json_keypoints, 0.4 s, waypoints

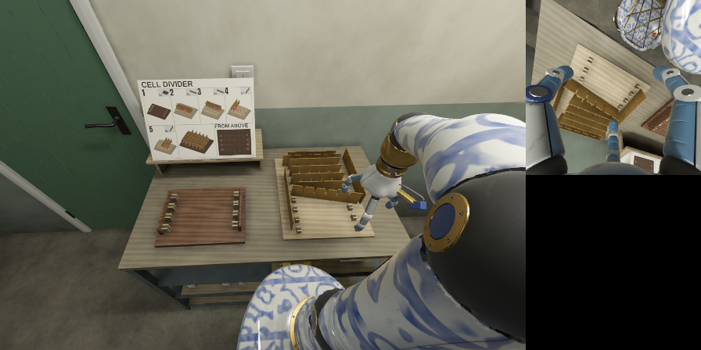R 325 -152 246, 0 0 -100, 0 100 0, 123, tips 0 -70 147, 60 35 147, -60 35 147. Base. Head -3 49. Camera 18 147 741, 66 -3 -75, -5 -100 0
{"arm": {"points": [325.2, -151.7, 365.7, 324.6, -223.3, 245.7, 324.6, -79.9, 245.8], "thumb": [0.0, -69.9, 146.9], "index": [60.2, 34.9, 147.1], "middle": [-60.2, 34.9, 147.1]}, "base": [0.0, 0.0, 0.000], "head": [-0.051, 0.850]}

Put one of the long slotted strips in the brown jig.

{"arm": {"points": [366.2, -154.8, 354.0, 366.2, -213.1, 234.0, 366.2, -96.6, 234.0], "thumb": [0.0, -60.0, 146.6], "index": [45.1, 26.0, 146.8], "middle": [-45.1, 26.0, 146.8]}}
